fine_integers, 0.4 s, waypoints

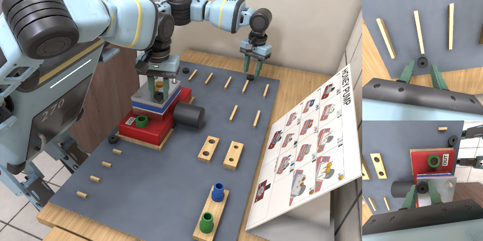R 382 103 144, 0 1 -100, -98 -20 0, 29. L 583 533 48, 0 0 -100, -93 38 0, 42. Base. Camera 714 -551 626, -29 73 -62, 92 38 1
38184,10273,14443,-24280,19867,48,2871,58315,53321,4815,-17558,26045,13,4186,0,0,0

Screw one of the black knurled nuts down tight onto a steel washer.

38214,10171,14550,-24937,19055,54,3871,58327,53292,4816,-17558,26044,17,4186,-1,-13,-1
